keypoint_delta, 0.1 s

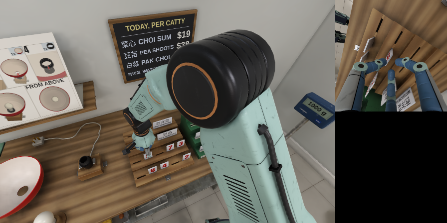R -98 623 323, 1 100 -1, -37 1 93, 23, tips 0 -20 146, 17 10 146, -17 10 146. Base. Head -10 48. Camera 1535, 0 74 67, 100 0 0

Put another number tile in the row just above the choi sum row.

R500500500499500504502499496t500500500i499500500m501500500 E500501
